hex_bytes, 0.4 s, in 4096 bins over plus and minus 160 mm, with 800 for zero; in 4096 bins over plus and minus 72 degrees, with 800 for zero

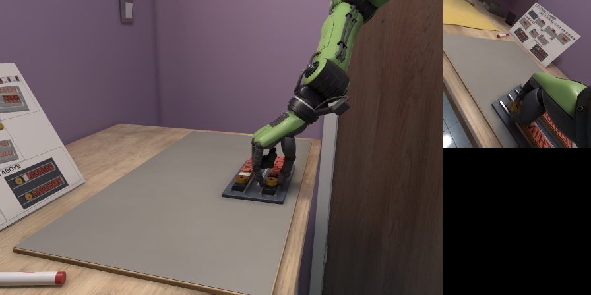R 101 277 690, 0 100 -1, -99 0 -12, 10, tips 15 29 124, 16 64 125, 6 44 71, -10 40 63. Base. Camera 320, 0 29 96, 100 0 0

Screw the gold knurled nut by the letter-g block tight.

7FC8027F98087F8C5BFFF8008507F18037CA7FD8028047C480080E7C5800800800
